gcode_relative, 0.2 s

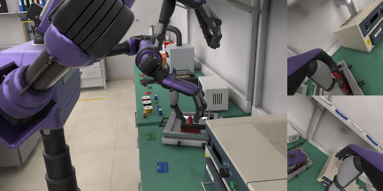R 630 -209 1394, 0 0 -100, 100 0 0, 168, tips 26 -19 216, 37 182 218, 7 183 219, -22 184 213, -49 181 180. L 695 21 983, 17 -6 -98, -93 31 -18, 41, tips 26 -48 218, 37 -115 220, 7 -116 220, -22 -115 213, -48 -119 191. Camera 441 -1163 1538, 2 94 -33, 100 -5 -7

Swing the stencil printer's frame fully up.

T1 G91 G1 X-0.3 Y-0.2 Z7.9
T2 G91 G1 X0.1 Y-0.1 Z8.2
